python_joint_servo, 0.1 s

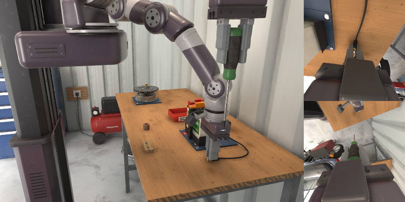R joints 30 -7 47 101 0 38 -112, 326 -344 345, 0 0 -100, 99 -15 0, 30. L joints -50 99 -6 48 0 39 48, 387 -205 23, 0 0 -100, -4 -100 0, 10. Torso joints 883. Base. Camera 63 -733 395, 23 92 -31, 97 -24 -1
right.servo_j([0.524, -0.116, 0.825, 1.768, 0.002, 0.663, -1.948])
right.gripper.move(0.030)
left.servo_j([-0.877, 1.736, -0.105, 0.829, 0.002, 0.684, 0.834])
left.gripper.move(0.010)
torso.move(0.883)
base.move(0.000, 0.000, 0.000)

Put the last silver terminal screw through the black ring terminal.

right.servo_j([0.524, -0.117, 0.825, 1.768, 0.002, 0.664, -1.948])
right.gripper.move(0.000)
left.servo_j([-0.878, 1.732, -0.103, 0.834, 0.002, 0.681, 0.817])
left.gripper.move(0.009)
